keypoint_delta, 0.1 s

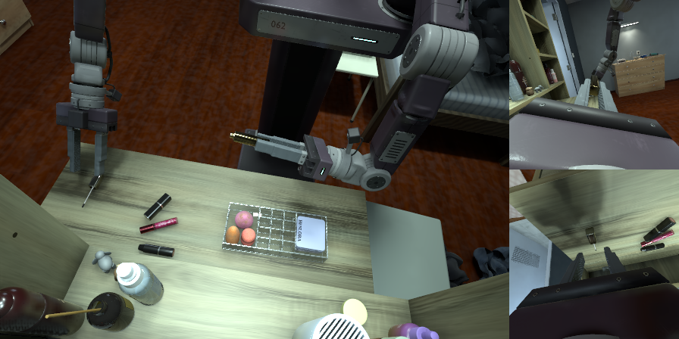R -337 587 361, -9 74 -66, 99 0 -13, 46. L 61 467 374, -98 -14 14, 7 42 90, 19. Camera 652, 8 83 54, 100 -10 0

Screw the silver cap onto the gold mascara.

R501506499504501500495501501 L500500500499492483501508517
